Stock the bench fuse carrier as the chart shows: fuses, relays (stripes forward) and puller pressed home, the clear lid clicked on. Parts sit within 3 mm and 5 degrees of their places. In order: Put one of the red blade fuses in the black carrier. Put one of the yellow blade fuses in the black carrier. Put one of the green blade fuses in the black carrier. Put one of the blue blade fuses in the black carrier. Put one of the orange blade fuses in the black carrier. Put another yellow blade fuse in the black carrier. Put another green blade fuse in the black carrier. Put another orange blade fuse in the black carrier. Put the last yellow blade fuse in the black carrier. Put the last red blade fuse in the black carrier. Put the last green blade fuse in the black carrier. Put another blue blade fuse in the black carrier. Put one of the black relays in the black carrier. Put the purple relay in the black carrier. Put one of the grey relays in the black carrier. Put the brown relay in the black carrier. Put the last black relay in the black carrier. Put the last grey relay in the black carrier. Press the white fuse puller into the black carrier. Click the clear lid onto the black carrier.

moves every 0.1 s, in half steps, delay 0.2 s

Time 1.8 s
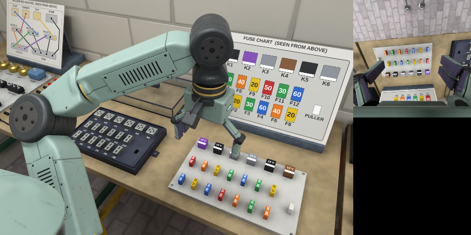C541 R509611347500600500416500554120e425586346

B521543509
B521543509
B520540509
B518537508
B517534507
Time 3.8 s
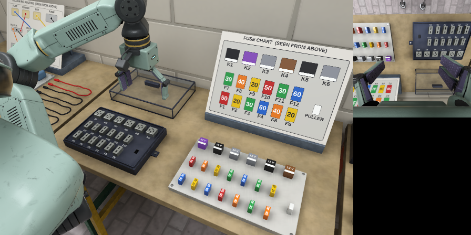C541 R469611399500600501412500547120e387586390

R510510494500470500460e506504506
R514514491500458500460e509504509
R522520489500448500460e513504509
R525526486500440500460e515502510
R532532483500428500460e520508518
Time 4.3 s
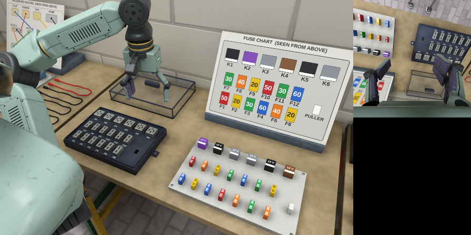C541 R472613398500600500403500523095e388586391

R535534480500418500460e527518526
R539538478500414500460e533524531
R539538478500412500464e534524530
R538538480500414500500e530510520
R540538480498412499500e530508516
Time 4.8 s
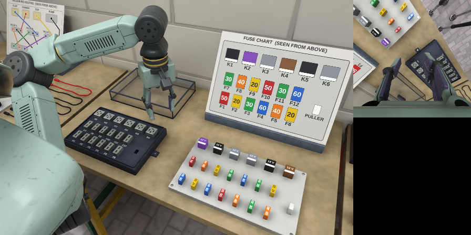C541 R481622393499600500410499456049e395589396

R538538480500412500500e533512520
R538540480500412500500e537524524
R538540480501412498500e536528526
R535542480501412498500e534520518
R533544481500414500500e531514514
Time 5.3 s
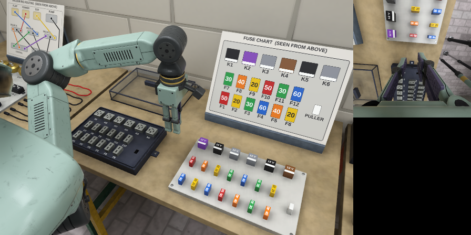C541 R491632388499600500468499405027e404592401

R531546485500412500500e530518516
R528546486500412500500e526518514
R523544487500414500500e526526516
R517542489501422498500e515518510
R513540493501430498500e509516509
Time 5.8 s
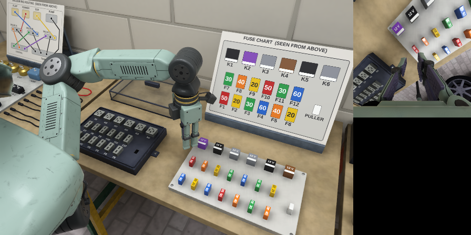C541 R499644383499600500545500411027e412597405

R507534495500442500500e510522510
R505528498500454500500e507516508
R504524497500464500500
R501518498500474500500
R500514500
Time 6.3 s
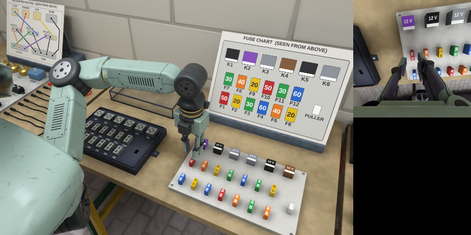C541 R501653382500600500585500447027e416602408

R499510502
R500506500
hold
hold
hold
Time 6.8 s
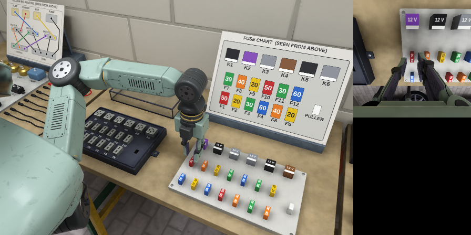C541 R501656381500600500589500454027e416602408

R500508500
R500518500
R500526500
R500528500
R500526500
R500522500500500500474
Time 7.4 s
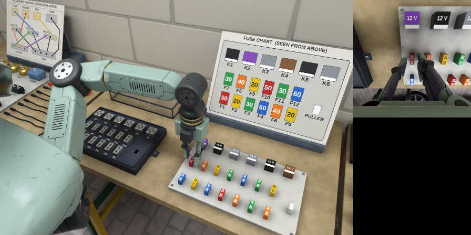C541 R501659381500600500589500454027e416603408

R500514500
R500508500
hold
hold
hold
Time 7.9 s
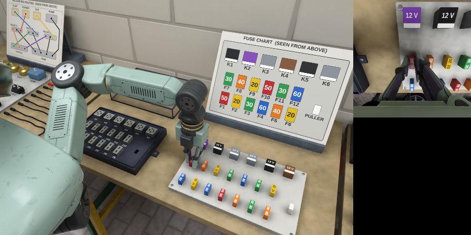C541 R502664381500600500589500454012e416605409

hold
hold
R498486499
R497470501
R494444503
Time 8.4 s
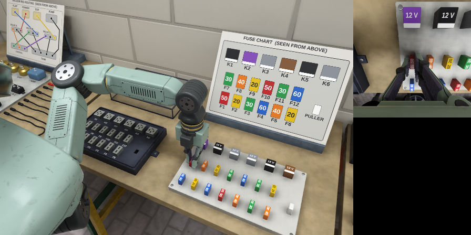C541 R501664381500600500589500454011e416605409

R484422505
R457422513
R429434523e427496484
R407456530
R396478533
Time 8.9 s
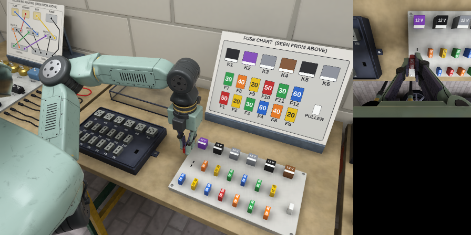C541 R497649383500600500589500454011e411599406

R391494535
R386500535
R386500535e386516442
R389500534e394506430
R392500533e400500420
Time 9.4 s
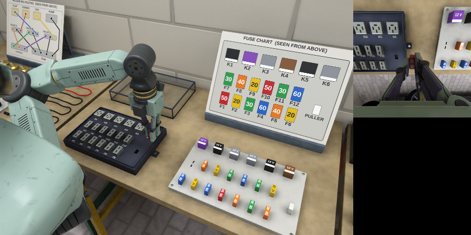C541 R468643392500600500589500454011e384606400

R391502535500500500500e408494408
R388502536e417498406
R392500533e431498409
R392500533e442500413
R388500536e450496410
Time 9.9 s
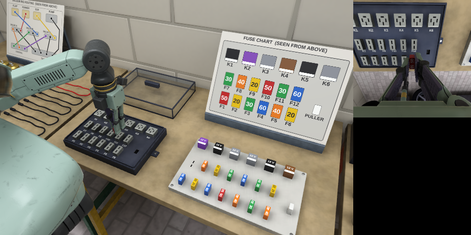C541 R442643401501600500589499454011e357607378

R389504534e460498418
R391508535e467496421
R404514531e477494433
R418524527e483506455
R445532518
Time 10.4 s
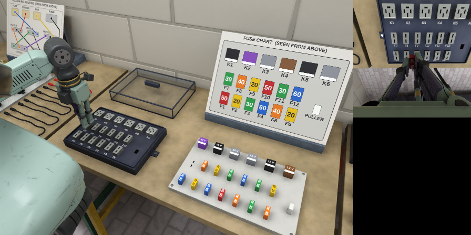C541 R410644411501600499589499454011e345607356

R470534509
R488526505
R499514502
R502508501
hold
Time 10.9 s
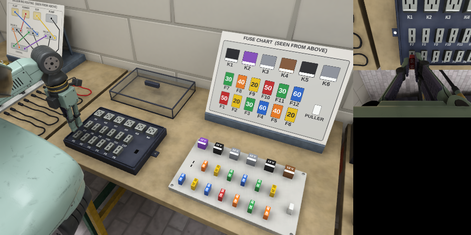C541 R400651414500600500589500454011e341610349

hold
hold
R499504497
R497508496500498500500
R498508499
R500508500
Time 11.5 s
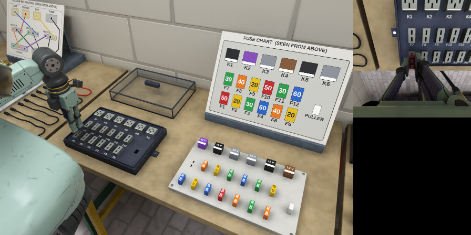C541 R400652414500600500589500454011e341611349

R500512500
R500516500
R500518500
R500522500
R500524500
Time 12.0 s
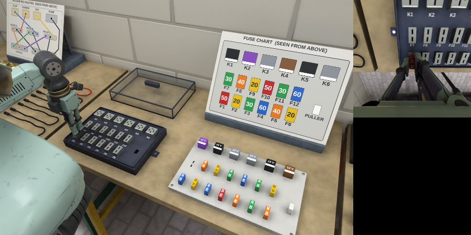C541 R400655414500600500589500455011e340612348

R500524500
R500522500
hold
R500510500
R500502500
R500500500
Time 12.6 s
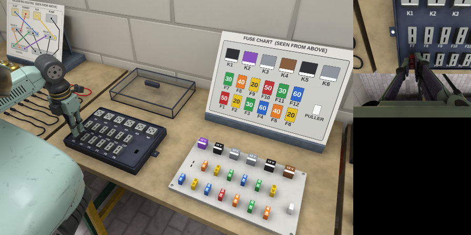C541 R400657414500600500589500454011e340613349

hold
hold
R500500500500500500515
hold
hold
hold
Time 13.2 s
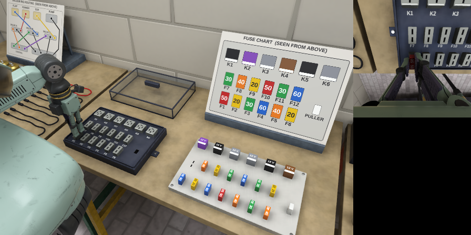C541 R400657414500600500589500454013e340613348

hold
hold
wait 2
R500488500
R501474498
R510458494
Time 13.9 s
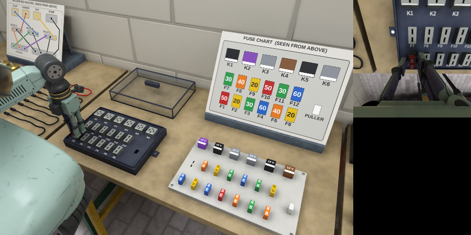C541 R400657414500600500589500454026e340613348

R524450488
R553458474
R580472461
R593486452
R600494449
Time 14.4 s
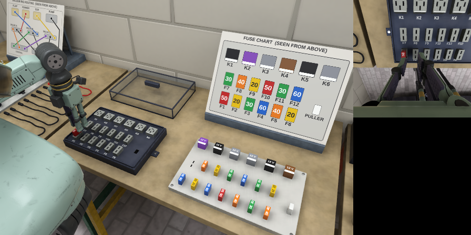C541 R407647410500600500589500454026e342607350

R600500449e527482551
R600502449e530494566
R602500448e539500580
R601500447e551494584
R600500449e560494587
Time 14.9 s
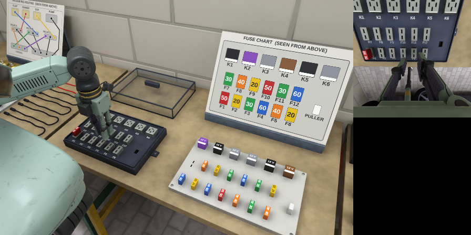C541 R433646396499600500589501454026e350600361

R602502450e574494591
R602502448e587500596
R602500448e599502596
R600500449e609500585
R600500449e619504579
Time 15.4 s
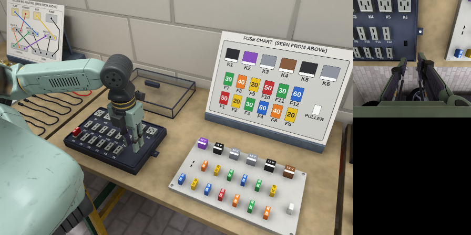C541 R456646384499600500589501454026e367598384

R602500450e630508571
R599502451e629504555
R600508449e633506544
R596516451e628510532
R581530459e608518523
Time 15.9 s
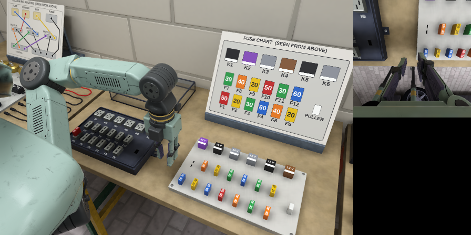C541 R482646370499600500589501454026e400598403

R564542469e588536522
R540546480e559540518
R521542491e528530511
R505528498
R500516500
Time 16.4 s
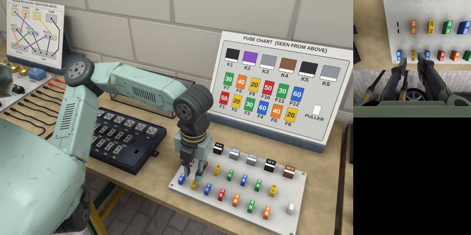C541 R502655360499600500589500454026e426603409

R499508502500500500500
hold
hold
hold
R500512500
R500522500
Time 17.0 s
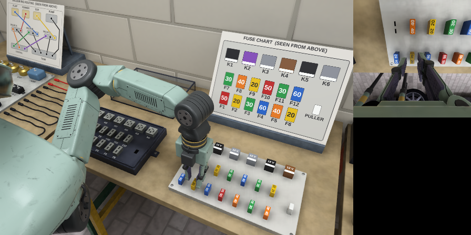C541 R502658360500600500589500454026e427605410

R500528500
R500526500500500500474
R500518500
R500508500
hold
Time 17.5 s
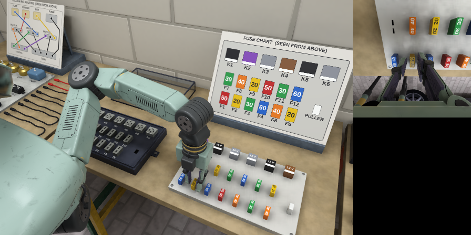C541 R502663360500600500589500454026e427607410

hold
hold
hold
R500488500
R500470500
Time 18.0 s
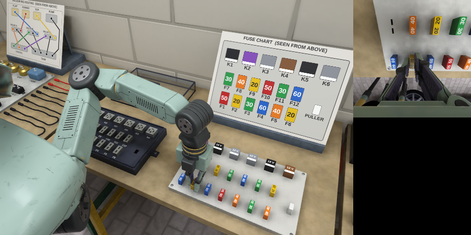C541 R502664360500600500589500454011e427608410

R494442503
R484422509
R459420521e451484494
R432434534500500500500e425502496
R410458545e400520497
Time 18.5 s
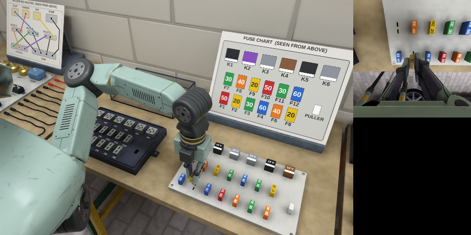C541 R501656361500600500589500454011e425603409

R400480551e386526489
R397494554e370514472
R397498554e363500452
R395500553e364498437
R392500554e368502425
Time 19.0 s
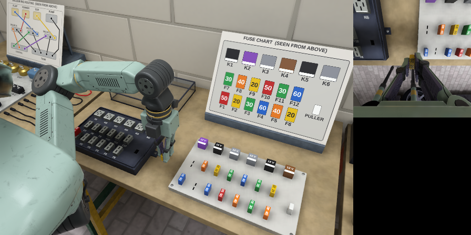C541 R479643372501600500589499454011e398607406

R394502555e378502415
R394500555e386490399
R398500552e402492398
R398500550e419494400
R397502554e431494400
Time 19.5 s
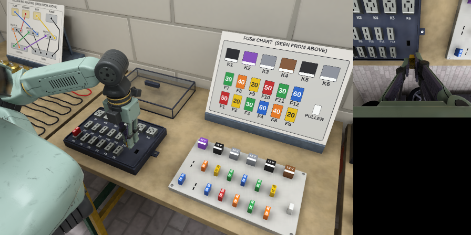C541 R451643387501600500589499454011e364607386

R398500552e445502412
R397504554502500501500e456502417
R399508553e464504427
R409518547e475504441
R424528541e483498450
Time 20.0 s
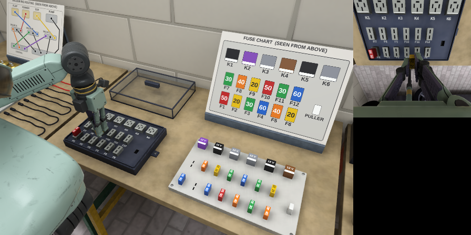C541 R425643400500600500589499454011e347607362

R449536527e490500468
R474536515e491510484
R490528506e494512494
R498516504
R500508500
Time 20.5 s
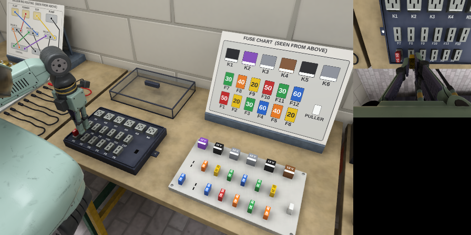C541 R408651409500600500589500454011e342609351

hold
hold
hold
R502504501
R501508503
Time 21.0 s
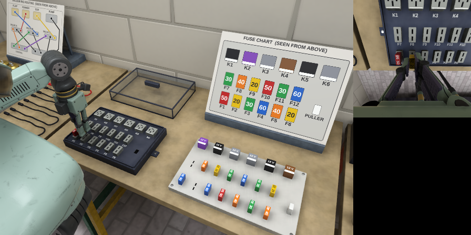C541 R408653409500600500589500454011e342610350

R502512501
R500514500
R500518500
R500524500
R500526500
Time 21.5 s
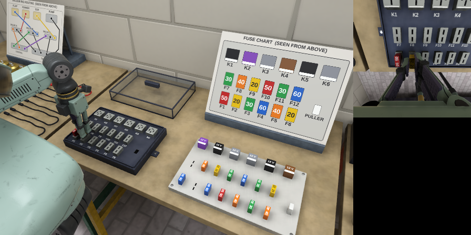C541 R408655410500600500589500454011e342610351

R500526500
R500520500
hold
R500512500
R500504500
R500502500
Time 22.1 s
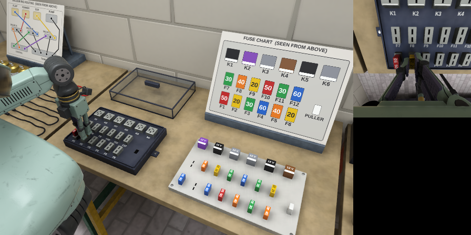C541 R408657410500600500589501454011e341612351

hold
hold
R500502500500500500515
hold
hold
hold
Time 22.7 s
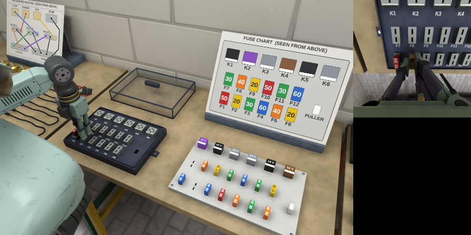C541 R408657410499600500589500454012e341611351

hold
hold
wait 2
R500486500
R503472499
R511458497
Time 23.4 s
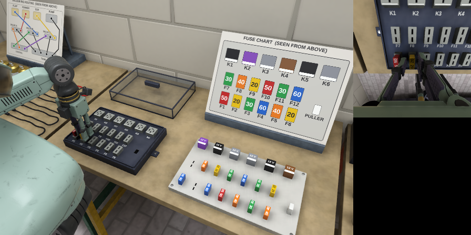C541 R408657410500600500589500454026e341612351

R527450492
R557458483
R586474471
R603488464
R606494463e540476565
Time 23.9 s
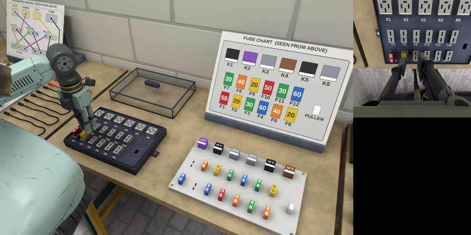C541 R416647407500600500589500454026e344605353

R608498463e546494584
R607502464e553510596
R607502464e564494588
R607500464e574492587
R606500463e583496587
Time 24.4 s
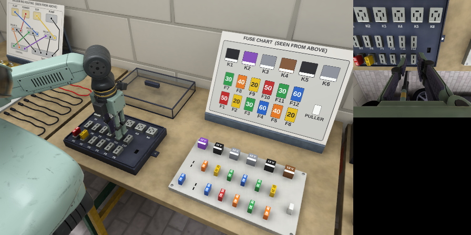C541 R444646397499600500589501454026e356599372

R607500464e596510592
R607502464e604502578
R610502463e613506574
R607500464e616500559
R606500463e620510555
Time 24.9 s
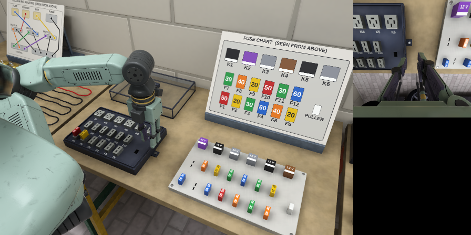C541 R472646387499600500589501454026e380598394

R605500465e620504539
R607500464e618496525
R609500465e623508520
R605502465e620510512
R604508467e614502499
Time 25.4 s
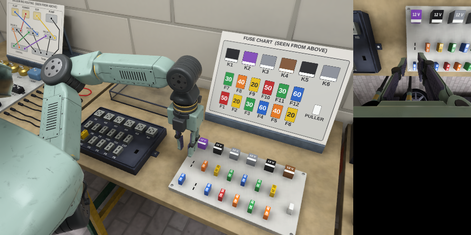C541 R500646377499600500589501454026e413598406

R602514466
R590530471
R571542477
R543546487
R521540495
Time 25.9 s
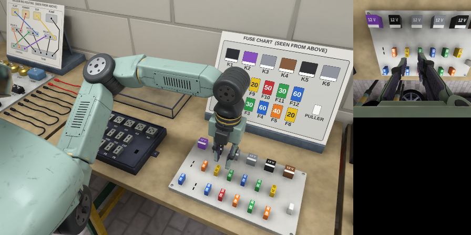C541 R525650368499600500589501454026e442599405

R505528503
R501516503
R499508502
hold
hold
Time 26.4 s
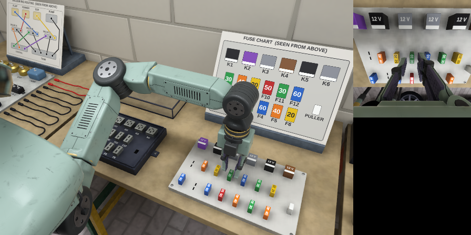C541 R530658367500600500589500454026e448602405

hold
R500512500
R500522500
R500528500
R500526500500500500474
R500518500
